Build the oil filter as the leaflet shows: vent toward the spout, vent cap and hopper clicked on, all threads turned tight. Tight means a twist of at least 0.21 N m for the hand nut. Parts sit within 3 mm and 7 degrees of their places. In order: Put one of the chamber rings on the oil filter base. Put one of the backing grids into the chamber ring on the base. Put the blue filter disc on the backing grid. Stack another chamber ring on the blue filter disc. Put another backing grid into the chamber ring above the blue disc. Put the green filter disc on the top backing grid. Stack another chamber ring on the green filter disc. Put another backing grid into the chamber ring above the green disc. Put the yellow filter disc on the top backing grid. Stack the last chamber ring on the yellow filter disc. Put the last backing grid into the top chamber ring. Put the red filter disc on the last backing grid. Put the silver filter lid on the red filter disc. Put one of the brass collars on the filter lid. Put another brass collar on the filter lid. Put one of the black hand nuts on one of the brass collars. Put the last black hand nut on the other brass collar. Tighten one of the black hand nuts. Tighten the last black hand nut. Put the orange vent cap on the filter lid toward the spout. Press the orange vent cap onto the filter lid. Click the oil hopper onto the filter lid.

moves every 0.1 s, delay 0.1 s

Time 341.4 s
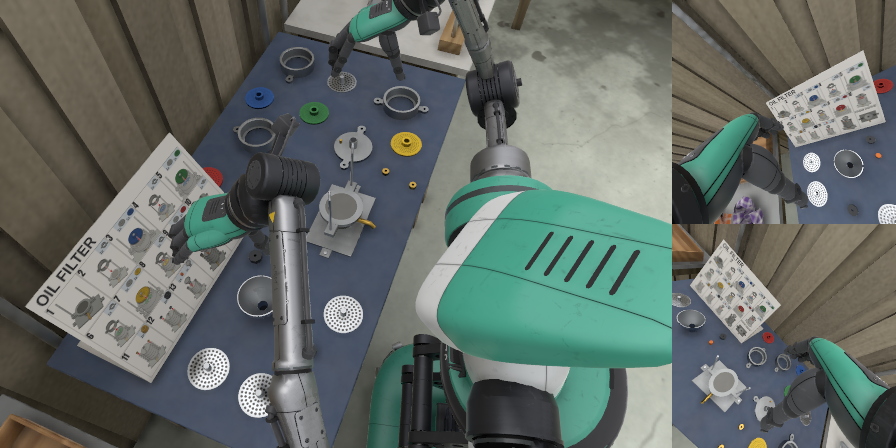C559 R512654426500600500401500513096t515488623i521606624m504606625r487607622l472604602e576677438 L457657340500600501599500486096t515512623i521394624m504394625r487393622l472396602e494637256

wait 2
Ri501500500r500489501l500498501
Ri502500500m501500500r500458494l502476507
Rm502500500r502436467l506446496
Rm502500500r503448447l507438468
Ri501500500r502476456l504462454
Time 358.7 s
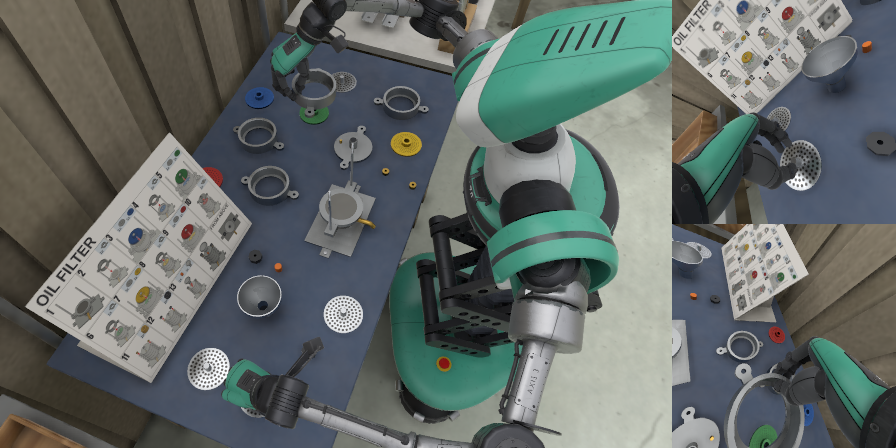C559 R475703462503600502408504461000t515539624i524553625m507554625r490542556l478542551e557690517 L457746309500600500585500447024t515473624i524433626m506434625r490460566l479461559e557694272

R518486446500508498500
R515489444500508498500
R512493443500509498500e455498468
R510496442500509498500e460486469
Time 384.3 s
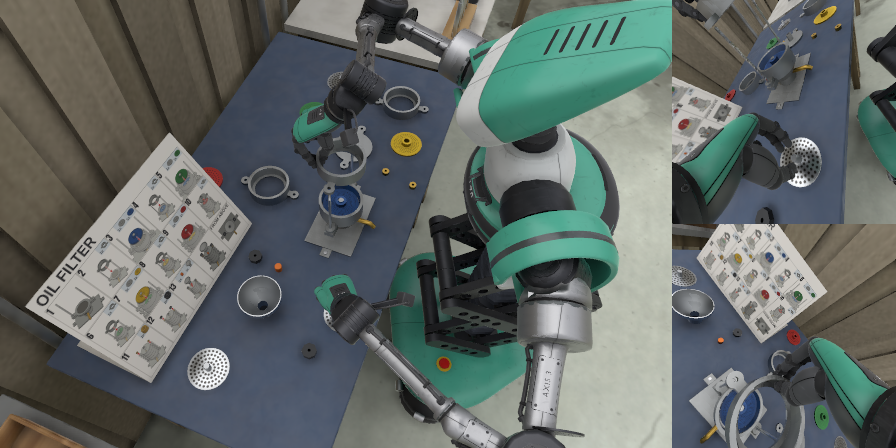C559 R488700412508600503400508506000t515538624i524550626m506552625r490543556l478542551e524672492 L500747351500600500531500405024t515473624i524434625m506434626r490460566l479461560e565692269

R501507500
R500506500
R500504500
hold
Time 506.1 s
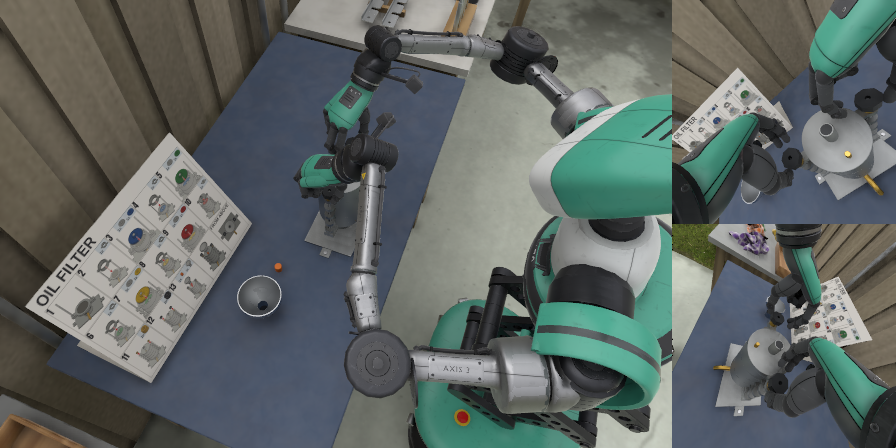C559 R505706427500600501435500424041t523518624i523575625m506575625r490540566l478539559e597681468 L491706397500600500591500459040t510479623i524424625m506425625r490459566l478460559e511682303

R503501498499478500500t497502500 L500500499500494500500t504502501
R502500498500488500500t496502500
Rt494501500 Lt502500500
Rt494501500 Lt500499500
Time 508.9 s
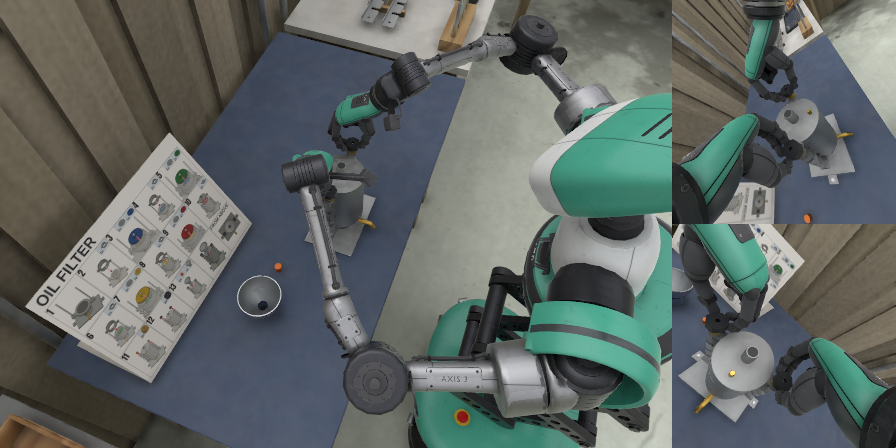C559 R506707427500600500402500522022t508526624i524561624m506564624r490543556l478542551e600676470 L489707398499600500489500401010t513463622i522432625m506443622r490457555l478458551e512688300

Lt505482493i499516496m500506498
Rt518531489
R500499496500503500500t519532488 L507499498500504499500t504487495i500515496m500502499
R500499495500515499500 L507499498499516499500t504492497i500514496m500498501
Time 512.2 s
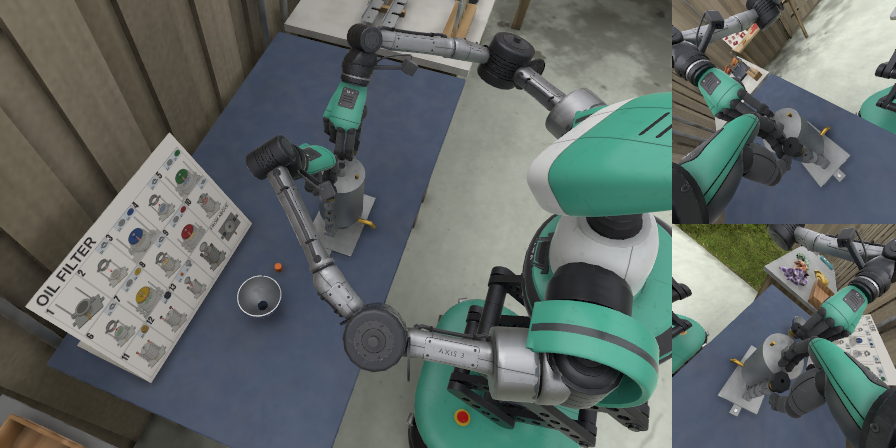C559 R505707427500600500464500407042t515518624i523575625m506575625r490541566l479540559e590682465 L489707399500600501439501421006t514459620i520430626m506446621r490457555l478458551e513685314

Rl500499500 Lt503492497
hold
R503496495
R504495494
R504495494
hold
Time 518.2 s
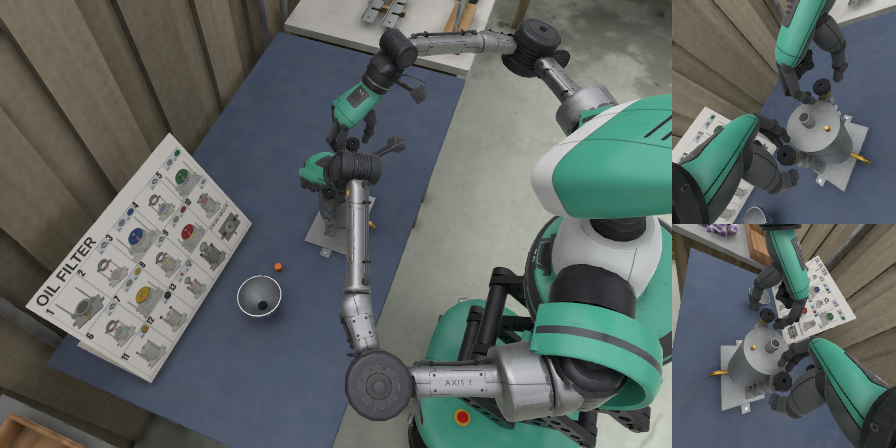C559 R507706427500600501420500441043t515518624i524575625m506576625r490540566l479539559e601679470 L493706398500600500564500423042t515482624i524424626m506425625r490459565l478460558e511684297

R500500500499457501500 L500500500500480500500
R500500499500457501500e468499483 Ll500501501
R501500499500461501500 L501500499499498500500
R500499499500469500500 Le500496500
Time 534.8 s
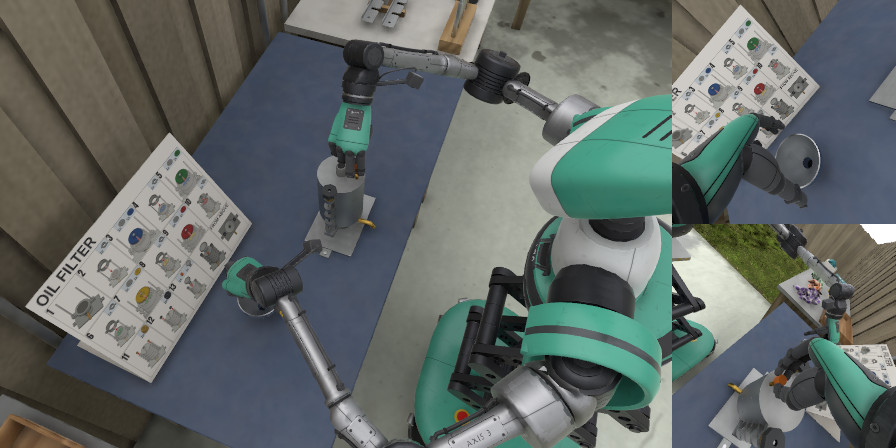C559 R508702409500600500479500402009t514534624i524557625m506559625r490543556l478542551e582687459 L456731354500600500574500433096t515512623i524394624m506394626r490460566l479461560e520692266

R502508500500500502500t501508498i499497499
R501506500
R500505500
R500505500
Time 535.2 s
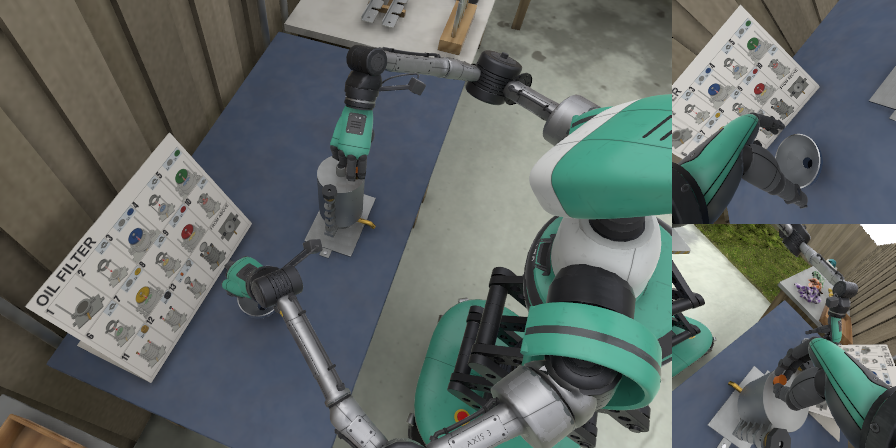C559 R509705409497600500479500402009t515534624i523557625m506559625r490543556l478542551e584689460 L456731354500600500574500433096t515512623i524394624m506394626r490460566l479461560e520692266

R500505500
R500505500
R501503500
R501501500
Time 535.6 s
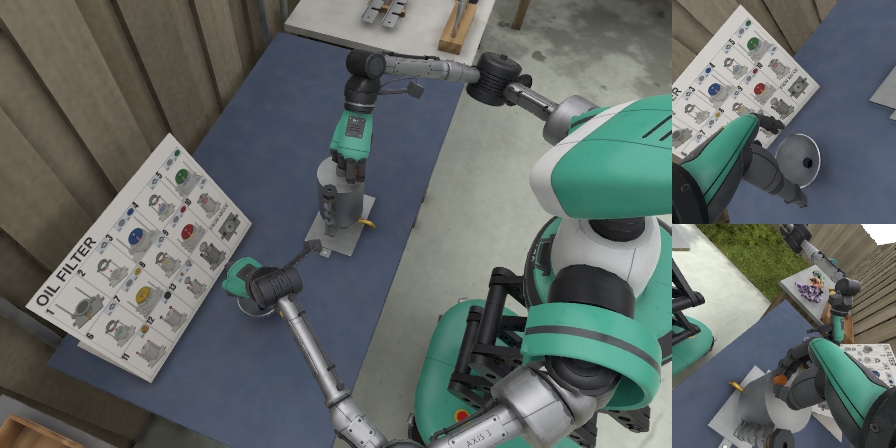C559 R508707409497600500479500402009t515534624i523557625m506559625r490543556l478542551e584690460 L456731354500600500574500433096t515512623i524394624m506394626r490460566l479461560e520692266

hold
hold
hold
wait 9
R500499500t501505499i500498500m500497499
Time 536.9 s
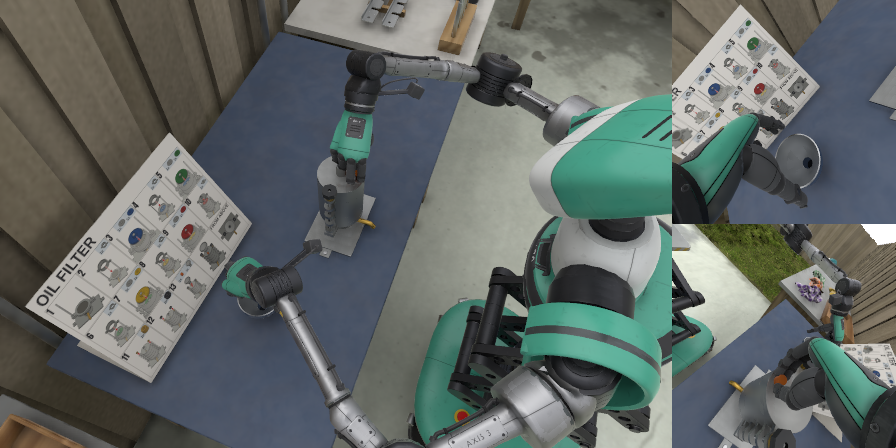C559 R508708409497600500479500402009t515534624i523557625m506559625r490543556l478542551e584690460 L456731354500600500574500433096t515512623i524394624m506394626r490460566l479461560e520692266

Rt500501500i500499500m500499500
R501498500t500499500i500501500m500501500
Rt500499500i500502500m500502500
Rt500498500i500503500m500502500
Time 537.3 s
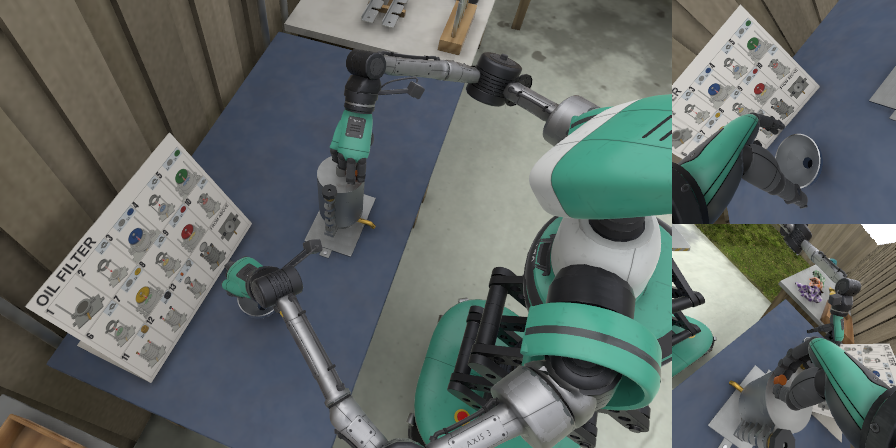C559 R509707409497600500479500402012t515532624i524558625m506560626r490543556l478542551e584690460 L456731354500600500574500433096t515512623i524394624m506394626r490460566l479461560e520692266

R500498500t500497500i500503500m500503500
R500495500500500499500t500495500i500506500m500506500r500498502l500499502
R500492499500500498500i500506500r500499504l501498503
R499490497500500498500r500498507l501498506
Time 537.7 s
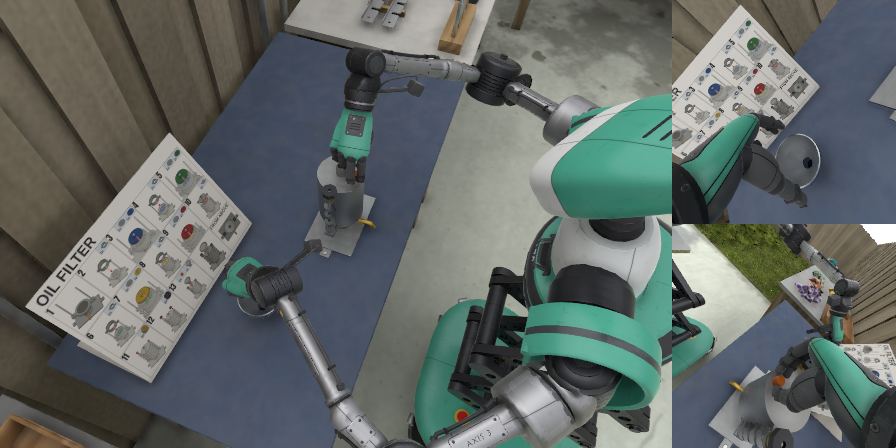C559 R509706409498600500479500402020t515528624i524563625m506565626r490542557l478541552e584690460 L456731354500600500574500433096t515512623i524394624m506394626r490460566l479461560e520692266

R499490495l500500504
R498493491i500501500m500501500r500500504l500500503
R498498487r500500502l500500502e494496496
R498502489r500500502e497498498
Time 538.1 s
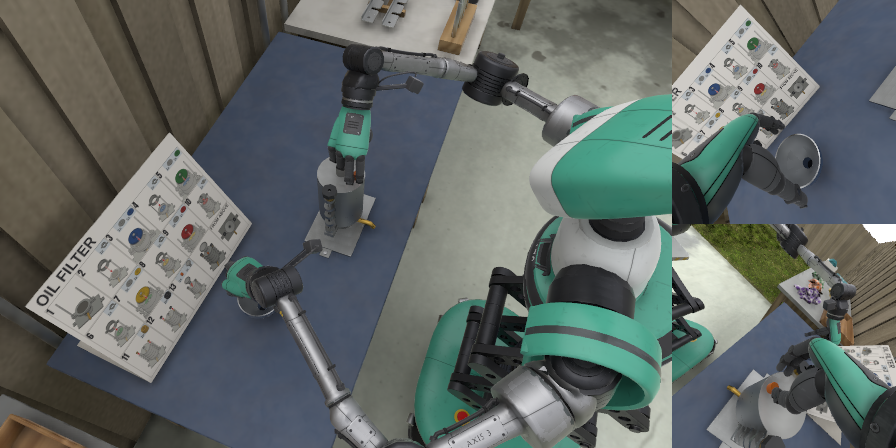C559 R508703406500600500479500402025t515527624i524567625m506567626r490541563l478540557e581688459 L456731354500600500574500433096t515512623i524394624m506394626r490460566l479461560e520692266

R499505494r500500502
R500507498r500500502l500500501
R500508500r500499501
R500509501
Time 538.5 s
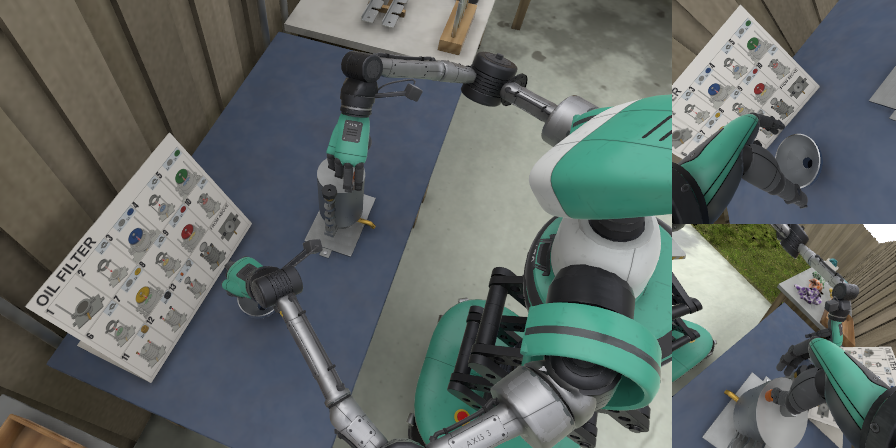C559 R507704403500600500479500402025t515527624i524567625m506567626r490541566l478540559e581688458 L456731354500600500574500433096t515512623i524394624m506394626r490460566l479461560e520692266

R500511501l501499501
Rt501499501
Rt501498501
R499504500
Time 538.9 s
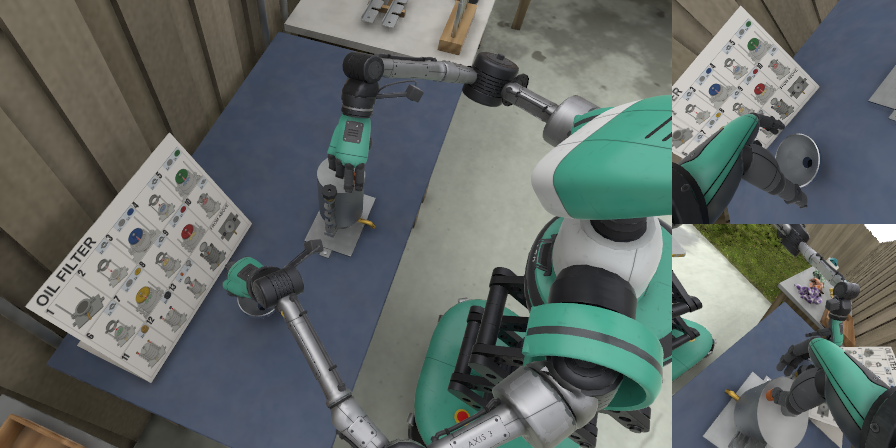C559 R508705404499600501479501402024t514528624i524567625m506567626r490540566l479539560e581688458 L456731354500600500574500433096t515512623i524394624m506394626r490460566l479461560e520692266

R499499501 L499500501
R500495505
R503494510t501498501
R504497512
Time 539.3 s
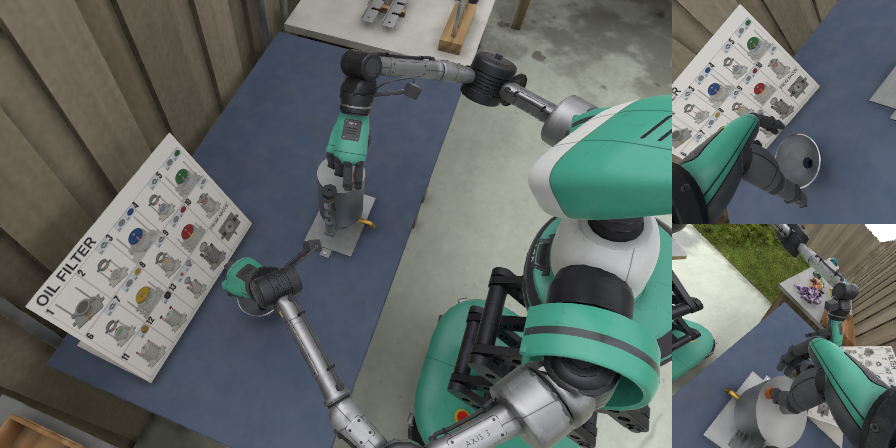C559 R507704405500600501479501402026t515526625i524567625m506567626r490540566l479539560e580688458 L456731354500600500574500433096t515512623i524394624m506394626r490460566l479461560e520692266

R503502511t500501500
R502507507
R500509503
R500509500
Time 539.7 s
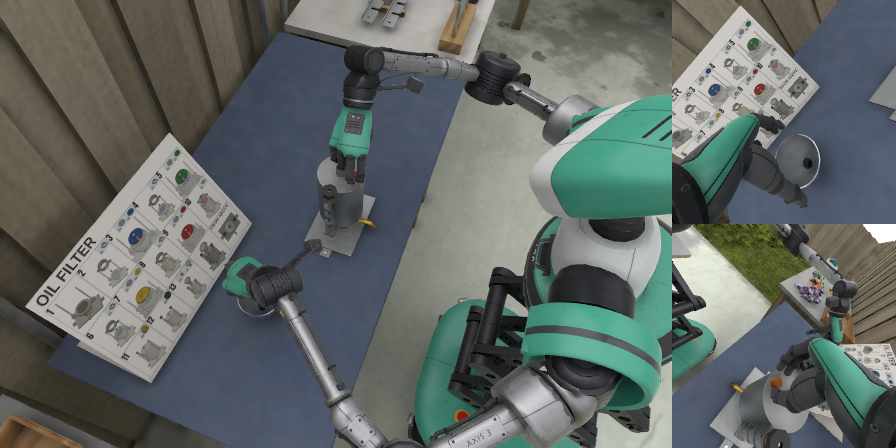C559 R509705409500600500479500402026t515526625i524567625m506567626r490540566l479539560e583689460 L456731354500600500574500433096t515512623i524394624m506394626r490460566l479461560e520692266

R500507499
R501504500
hold
R500500500
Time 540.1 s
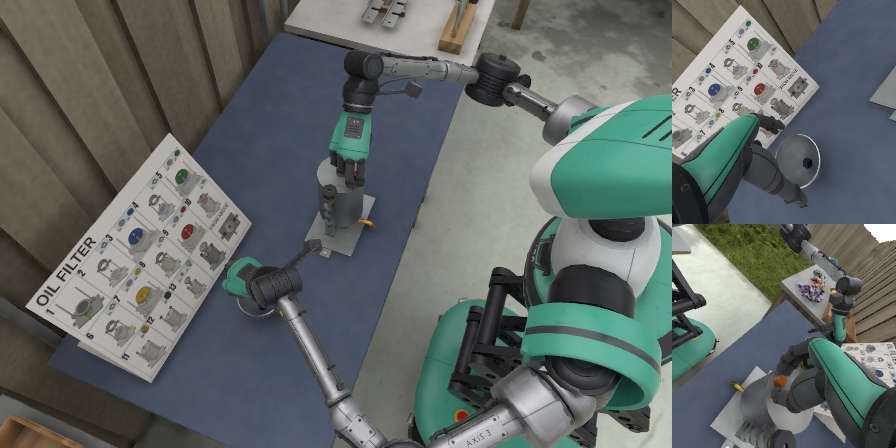C559 R509708409500600500479500402026t515526625i524567625m506567626r490540566l479539560e583690460 L456731354500600500574500433096t515512623i524394624m506394626r490460566l479461560e520692266

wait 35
Rt500505500i500497501m500495500
Rt500506500i500496501m500494500
Rt500506500i500495500m500494500
Rt500506500i500493500m500494500
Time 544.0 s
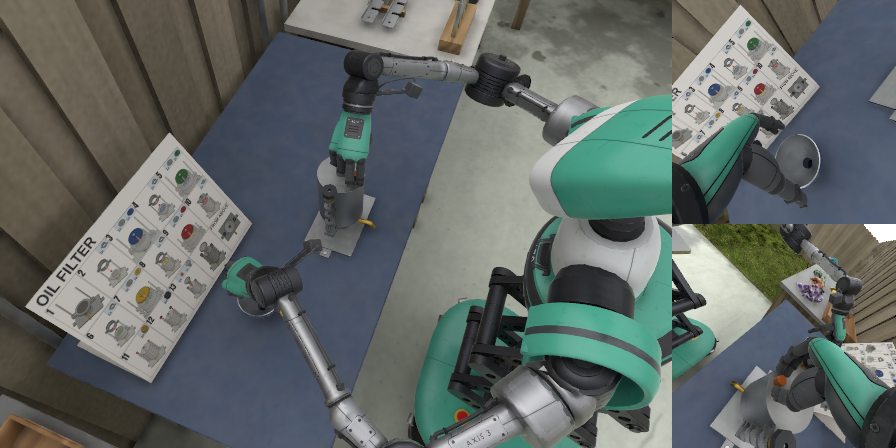C559 R508708409500600500479500402020t515530625i524565626m506564626r490540566l479539560e583690460 L456731354500600500574500433096t515512623i524394624m506394626r490460566l479461560e520692267

Rt500506500i500493500m500494500
Rt500503499i500498499m500499499
Rt500507497i499499498m500498497r500501498l500501498
Rt501511496i499498498m500496497r500500497l500500497
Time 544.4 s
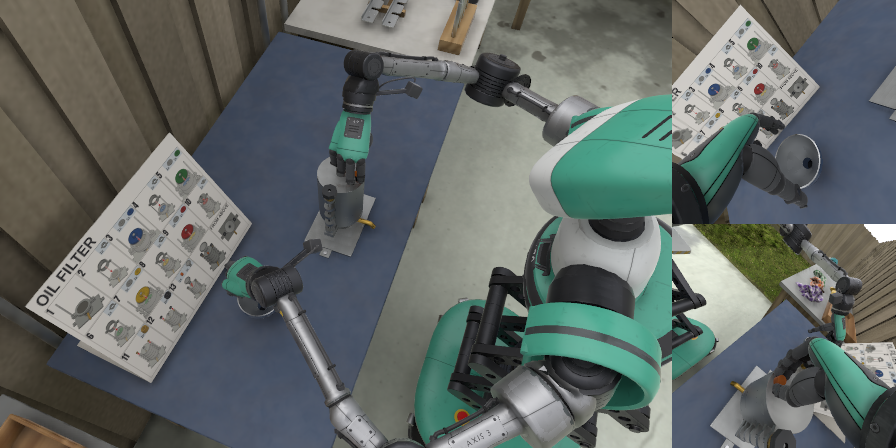C559 R508708409500600500479500402011t515533625i524558626m506560626r490540566l479539560e583690460 L456731354500600500574500433096t515512623i524394624m506394626r490460566l479461560e520692267

Rl501500497 L500502500
R500497499t500507498i500498500m500496499r500500497l501500497 L500511500
R500496499t500506498r500500497 L500520499
R500495499l500500498 L501524499
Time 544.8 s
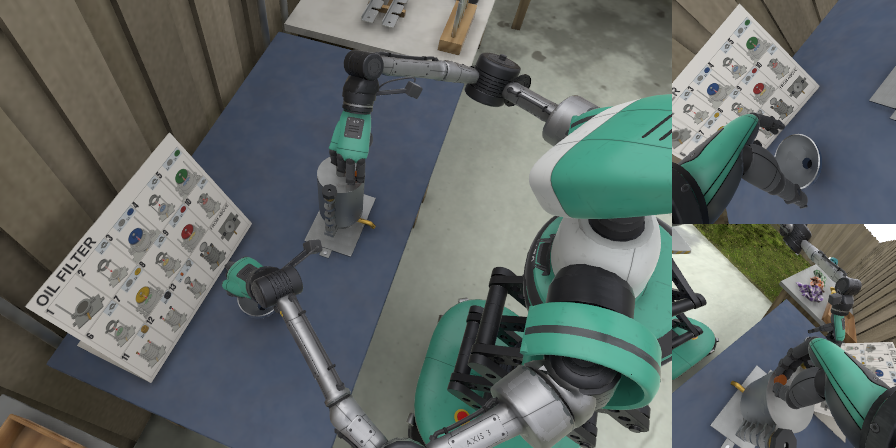C559 R508708409500600500479500402010t516534624i523558625m506560625r490540563l479539556e583690460 L456733354500600500574500433096t515512623i524394624m506394626r490460566l479461560e520692267

R500494499t500508497r500500497l500500498 L500522499
Rt500510497i499498499m500496498l500500498 L501517500
Ri499497499m500496498r500501497l500501498 L501511500
Rt500506498i500499499m500498499l500501498
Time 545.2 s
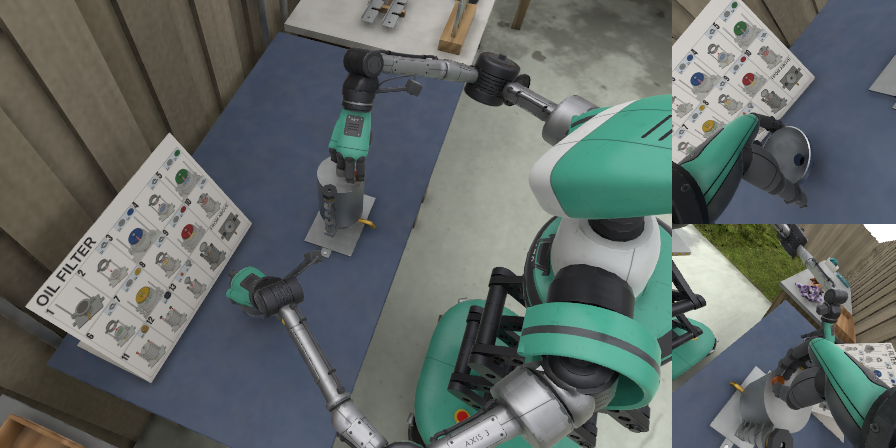C559 R508706409500600500479500402008t516535624i523558625m506559625r490540559l479539554e583690460 L456742354500600500574500433096t515512623i524394624m506394626r490460566l479461560e521695266

Rt500504499m500498499r499501499l500501499
Rr499502500l500501500 L500500499
Rr500501501l500500501
Li499501500
Rr500500501l500500501 L500500500t501500500
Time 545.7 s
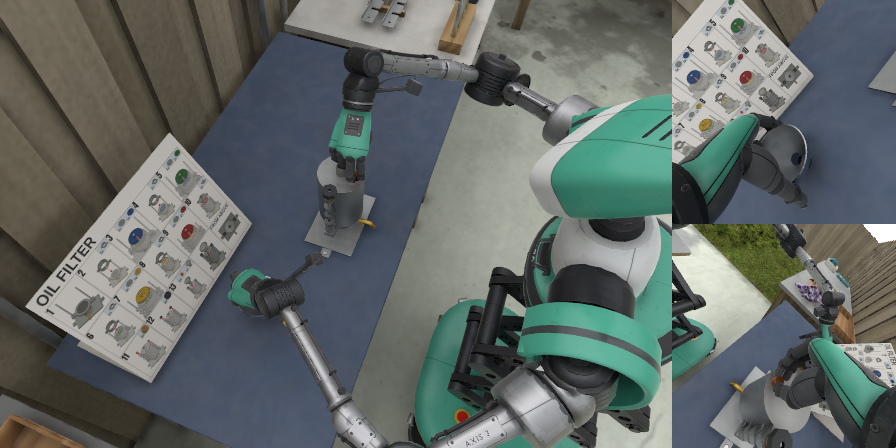C559 R508706409500600500479500402007t516535624i523557624m506558624r490542558l478541553e583689460 L456743354500600500574500433096t515512623i524393624m506394626r490460566l479461560e521696266

hold
Rr500500501 L499500499
L499500499
Lt499500500
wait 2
L500501500i500503501m500501499
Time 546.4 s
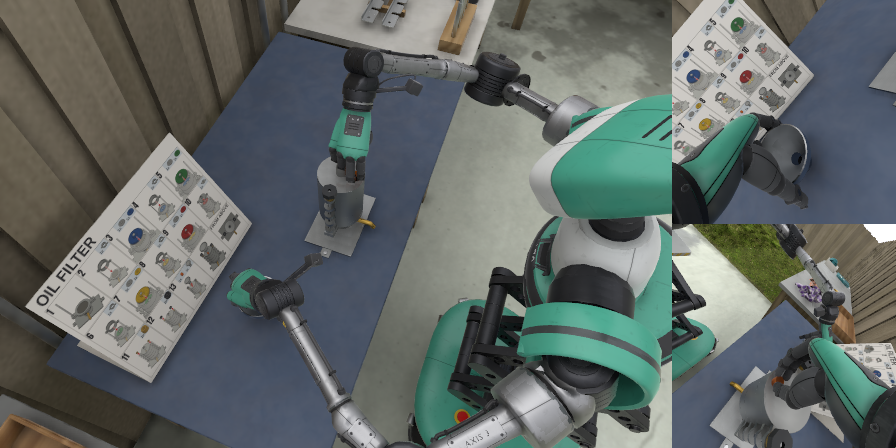C559 R508706409500600500479500402007t516535624i523557624m506558624r490542559l478541554e583689460 L456743354500600500574500433096t515513623i523394624m506394626r490460566l479461560e521696266

R501499500t500502499m500499500 Li500510501m500507499
Rt500499500m500501500 Li500505501m500512499
Ri500501500m500501500 Lm500513500
R500499499t500498500i500502500m500502500 Lt500488503i500505501m500502501l500500499
R500497500t500497500i500503500m500503500 L501498500t501469505i499517503m500507501r500500497l500500498
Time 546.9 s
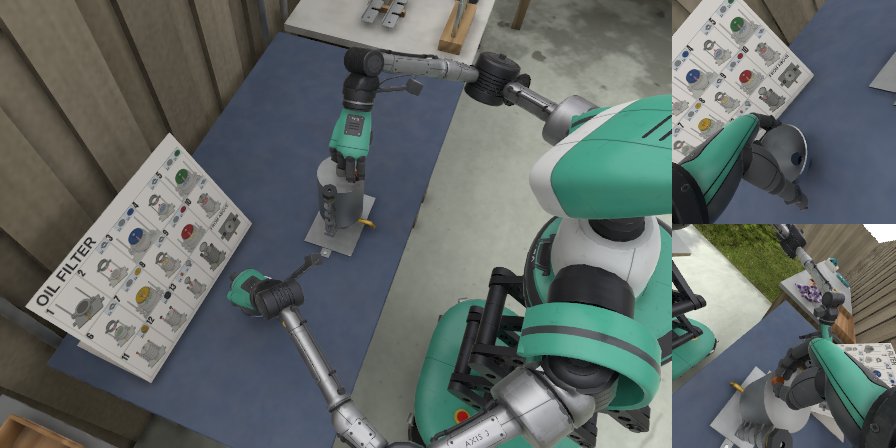C559 R509706409500600500479500402009t515534624i523557624m506559625r490542559l478541554e583689460 L456744354500600500574500433096t515514623i524399625m506405625r490460566l479461560e521696266

R500489500t500496500i500505500m500504500 L500487500t501451502i499526502m500515499l501500497
R501479501t500494500i500506501m500506500r500500502l500500502e497488499 L500473501t502451499i498529501m500519498r500500497
R504468508500504500500i500506501r500500503l500500503e501483502 L505459506t503451496i498536499m500522496r500500497l501499497
R508464518500509500500i500505501r500500503l501498505e508484507 L511451512500501500500t504452495r500500497
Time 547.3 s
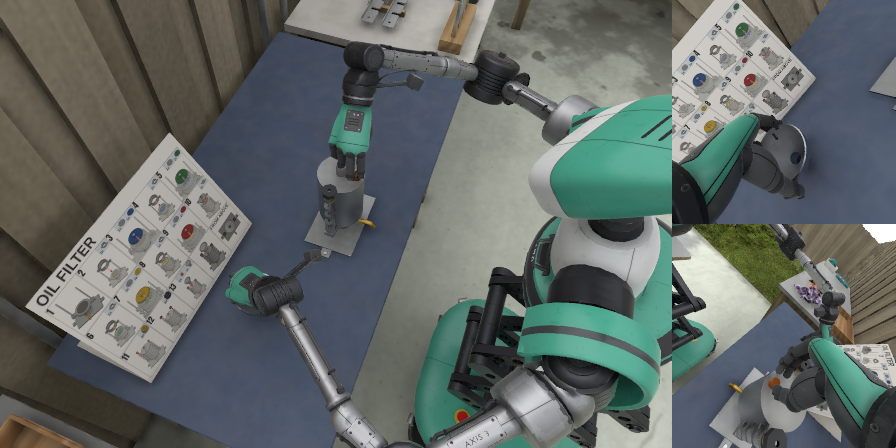C559 R508702409500600500479500402018t515530624i523562624m506564625r490542560l478541554e582687459 L456738354500600500574500433081t514501625i525402625m506409626r490460563l479461557e521694266

R515477533500516500500t500498501m500502501l501498503e526491518 L516448520t504455496i497530499r500500497l500500498
R521495547500523500500r500500502l501499503 L519451526499502500500t503461498i497525500m500518497r500500497l500500498
R523504554500526500500 L523453531499503500500t503469500i497521501m500512499l500500498
R524506555500526500500r500500502l500500501 L524455533500503500500t502475501i498518501m500509499r500499497l500499498e490481523
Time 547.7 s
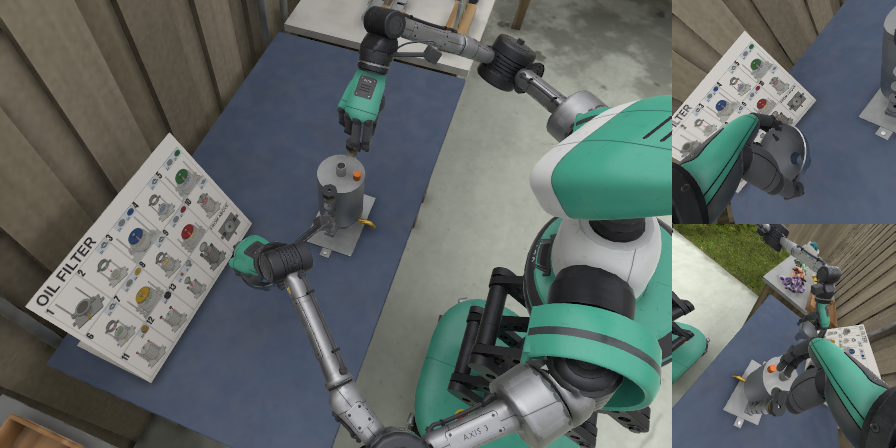C559 R514692422500600500457500410026t515526624i523567625m506567625r490541563l479539558e593683466 L462718362500600500573500432076t515499625i525406624m506410625r490460560l479461554e517688271

R524507553500527499500 L525458534500503500500t502479502i498516502l500499498
R523507551500526499500r500499501 L526459534500503500500t501481502i498515502m500508500
R520508547501523500500 L527462536500503500500t501482502m500507500r500499499l500499499
R517508540501520500500r500499501 L528464538500503500500t502476502i498520501m500508499
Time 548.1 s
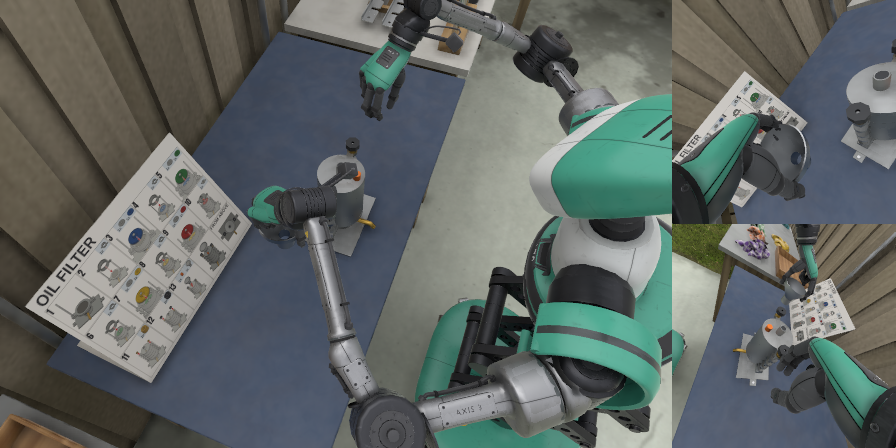C559 R524695445500600500426500433026t515526625i523567625m506568626r490541565l479539559e614684474 L473699376500600500570500429080t515502625i524405625m506410626r490459557l478459552e513681283

R513507530500515500500 L530467540500504500500t502470501i498522501m500511499r499499499
R509505519500510500500 L531470541500504500500t502468501i498523501m500512499r499499499e500478536
R504503509 L532476543500504500500
L532481543500504501500t502470501i497520501m500511499r500499499
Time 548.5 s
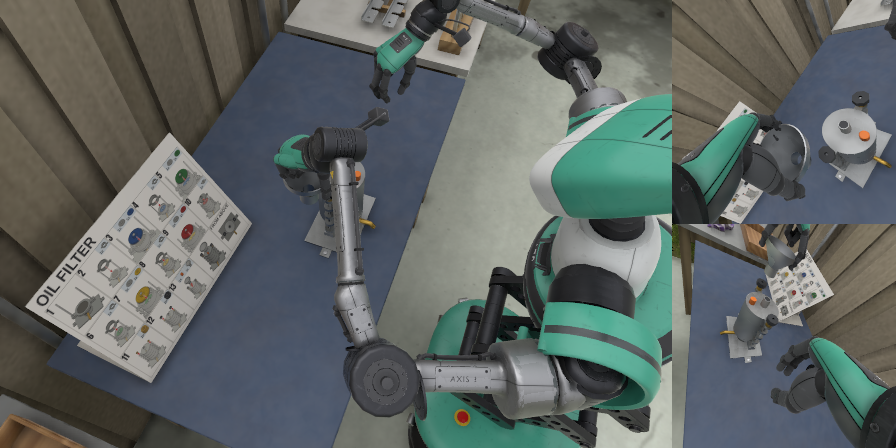C559 R529699459500600499412499452026t515526625i523567625m506568626r490540566l479539559e627684475 L485685394501600500566499425079t515502625i524405625m506411626r490458556l478459551e512672298

R500500500 L530494541501503501500t502472501i497519501m500510499
L526506535501503500500t501474501m500509499
L517515522t501475501i498518501
L507517509t501476502
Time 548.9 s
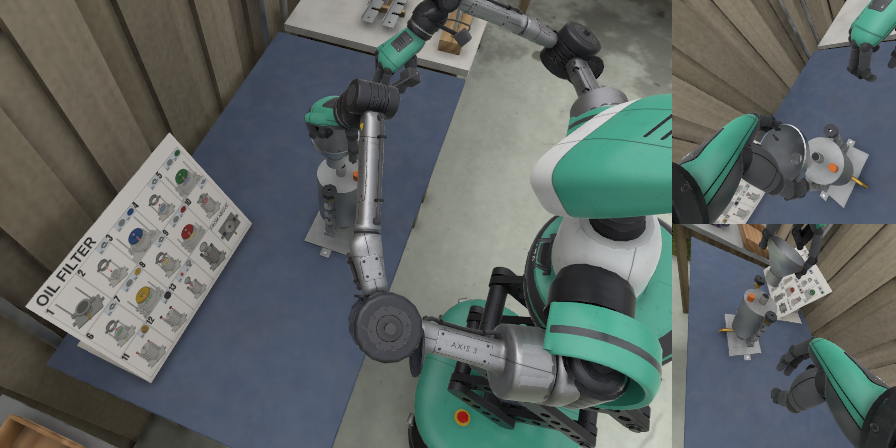C559 R530699460500600500412500453026t515526625i523567625m506568626r490540566l479539559e627684475 L498682411500600500562500422079t515502625i523405624m506411626r490457556l478459551e514668314

L501512501t501478502i499517501m500508499
Lt501479502i499516501m500507499
Li498517501
Lt501477502
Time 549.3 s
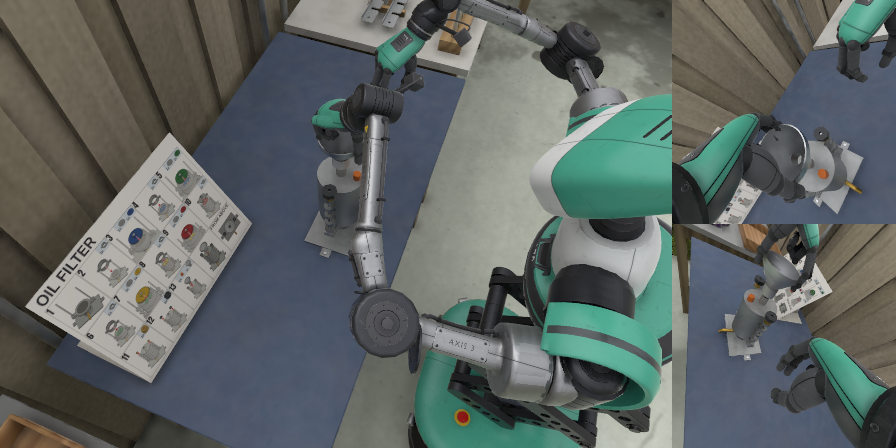C559 R529699459500600500412500453026t515526625i523567625m506568626r490540566l479539559e627684475 L500687414500600500562500421080t515503625i524406624m506411626r490457556l478459551e514671315

hold
L500504500499500500500
L501509500
L501511500499500500500
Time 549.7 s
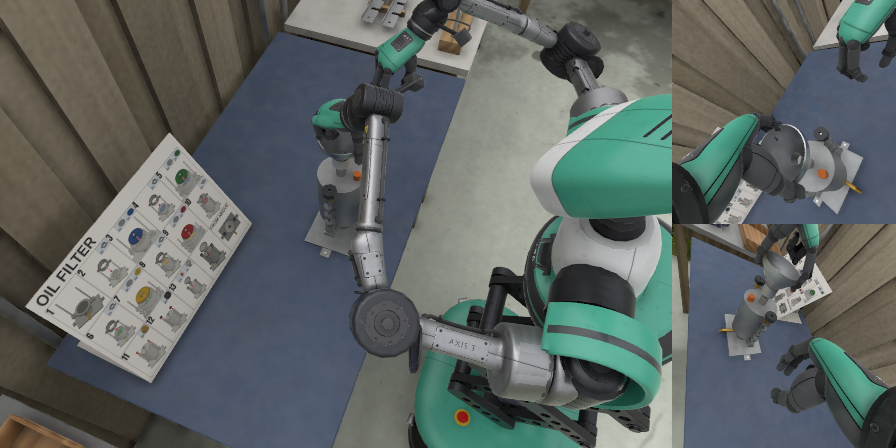C559 R529699459500600500412500453026t515526625i523567625m506568626r490540566l479539559e627684475 L500688414500600500562500421080t515503625i523406624m506411626r490457556l478459551e514671315

L500510500
L500510500
L500511500
L500510500e499502497
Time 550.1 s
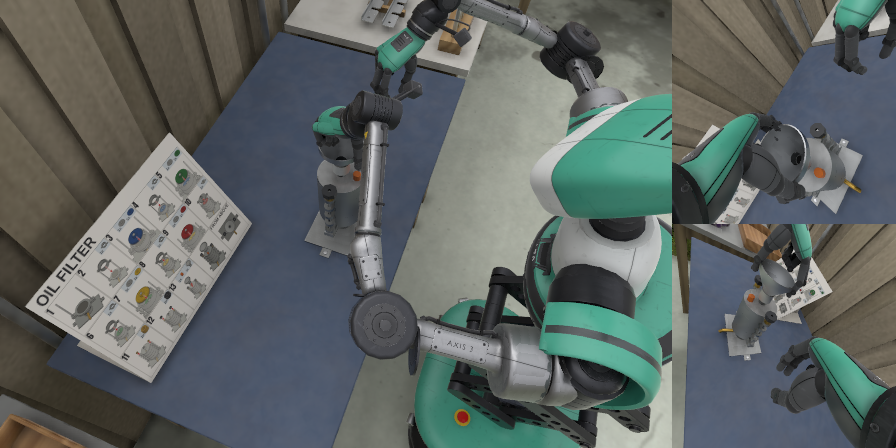C559 R529699459500600500412500453026t515526625i523567625m506568626r490540566l479539559e627684475 L500693414500600499562499421080t515503625i523406624m506411626r490457556l478459551e513673314

L501509499
L501507500
L501508500
L500511500
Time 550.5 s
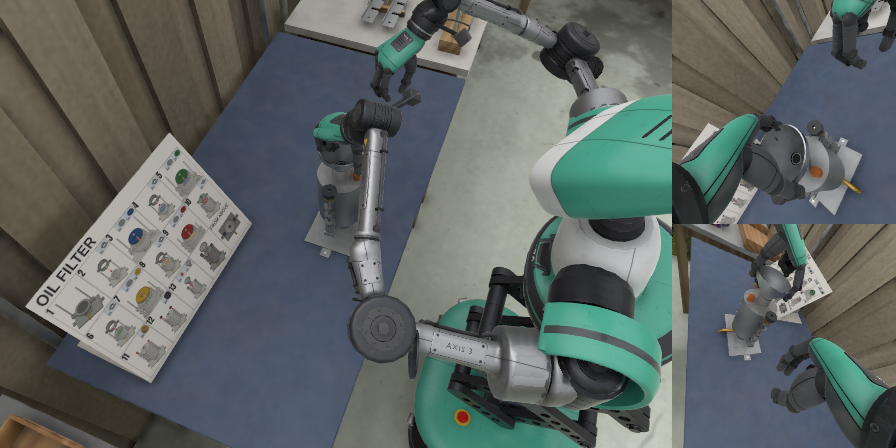C559 R529699459500600500412500453026t515526625i523567625m506568626r490540566l479539559e627684475 L500696414500600499562499421080t515503625i523406624m506411626r490457556l478459551e513674313

L500513500
L499513500t501478502m501506500
Lt501475502i500515502
L499507499
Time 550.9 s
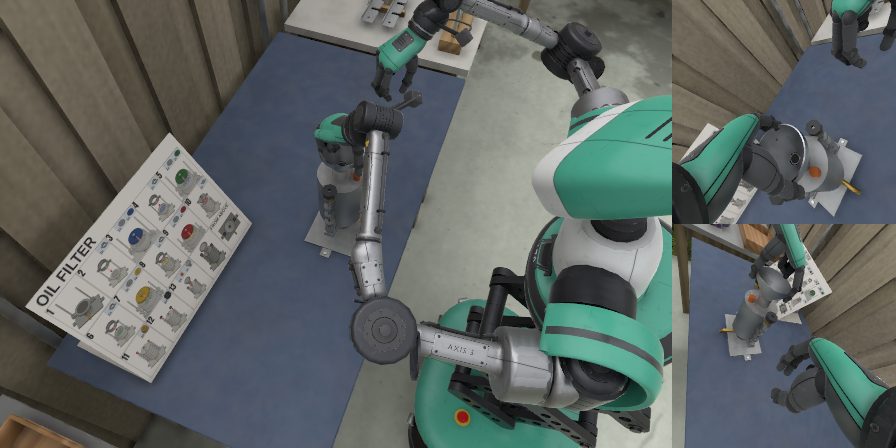C559 R530699459499600500412499453026t515526625i523567625m506568626r490540566l479539559e627684475 L500697414499600500562500421080t514503625i523406624m506411625r490457556l478459551e513675313

L499503499
L499499500t501474502i499517502m500507499
L500496500t501471501i498519501m500509498
L500496500t501470501i498520501
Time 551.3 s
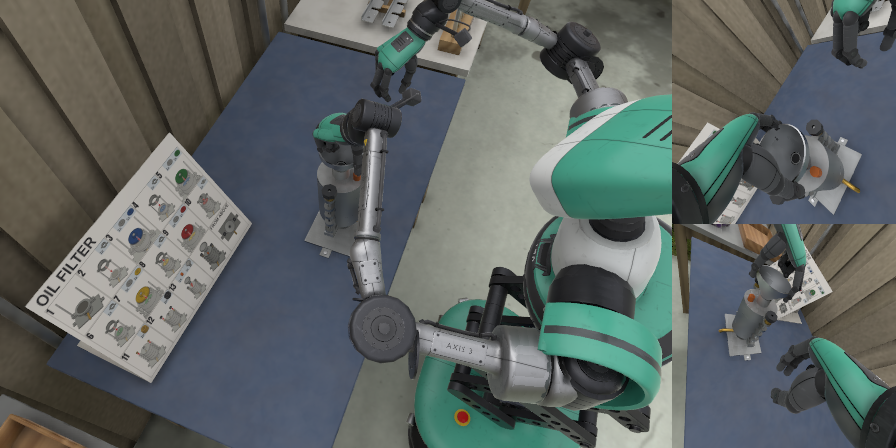C559 R530699459500600500412500453026t515526625i523567625m506568626r490540566l479539559e627684475 L500696414500600499562499422080t515502625i524404625m506411626r490457556l478459551e513675314

L500496500t501469501m500511498
Lt501470501m500510499
Lt501472501i499518501m500509499
Lt500480501i499513501m500507499
Lt500493501i500504501m500502500
L500495500t500501500i500499500m500499500
Lt500501500i500499500
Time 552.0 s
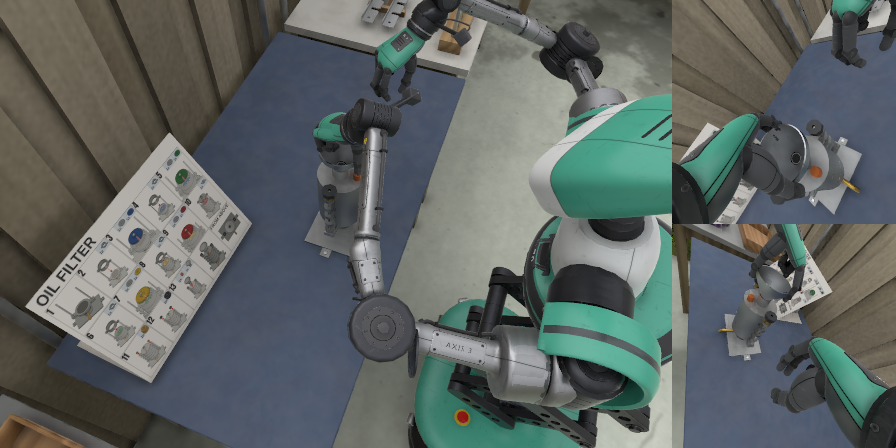C559 R529699460500600500412500453026t515526625i523567625m506568626r490540566l479539559e627684475 L500696414500600498562499422079t515502625i524405624m506410626r490457556l478459551e513675314

Lt499501500i499499500m500498499
Li499498500m500499499
L501498499t499504499i499494500m500494499r500501501l500501501
Lt500507498i499490499m500484499r500501502l500501504
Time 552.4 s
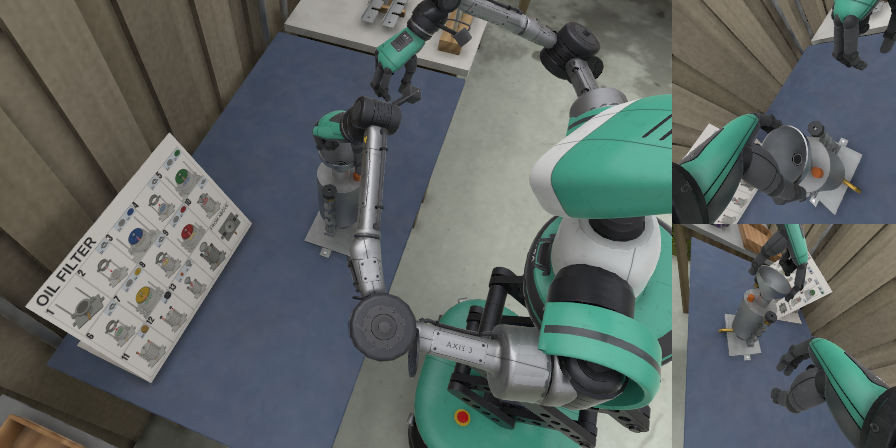C559 R529699460500600500412500453026t515526625i523567625m506568626r490540566l479539559e627684475 L500695414500600499562499421086t515506624i524402624m506407626r490457556l478459551e513674314

L501498500t500507498i500493499m500483499r500502506l500501503
L500491500t500504500i500497500m500491500r500501504l501501506
L500480500m500500501r500502504
L500466499i500501501m500503501r500502503l501501504
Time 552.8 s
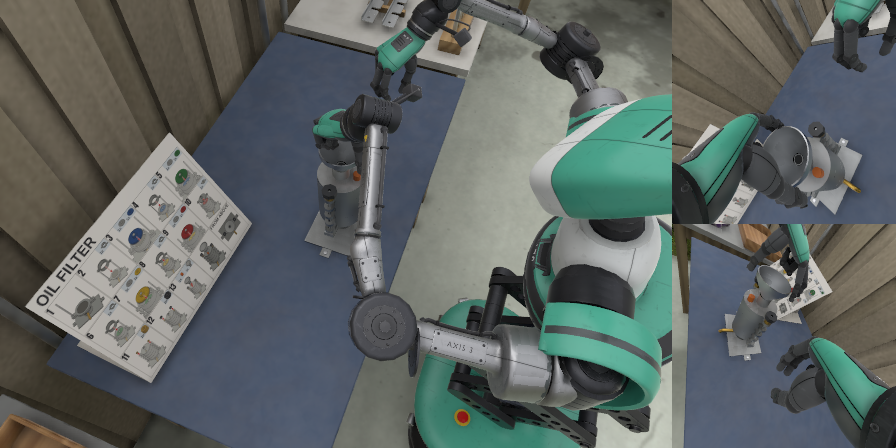C559 R529699459500600500412500453026t515526625i523567625m506568626r490540566l479539559e627684475 L500693414500600499562499421096t515512622i524393623m506390625r490459561l478460555e513673314

L500454500r500501503l500500502
L501446500e509470512
L501443500r500500502e512467512
L501447500r500499502e513469513
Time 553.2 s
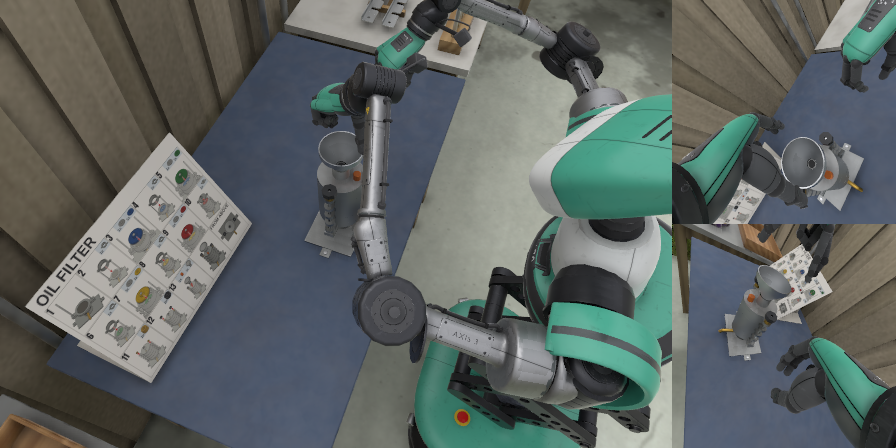C559 R529699459500600500412500453026t515526625i523567625m506568626r490540566l479539559e627684475 L500675414500600499562499421096t515512623i524394624m506393626r490461564l478461559e516664318

L501455500e513475513
L500467499e511480510
L500477499
L499490500
